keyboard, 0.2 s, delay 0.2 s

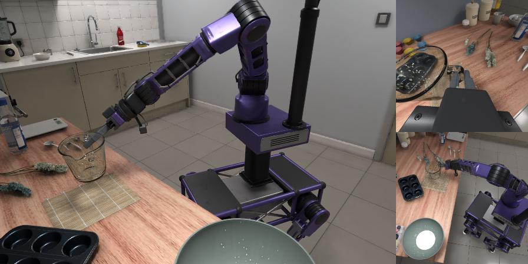R -349 368 721, -78 59 -23, -19 14 97, 11. Camera 542, -1 43 90, 100 3 0

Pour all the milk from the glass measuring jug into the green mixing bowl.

> a8 f31 w8 k1 x11
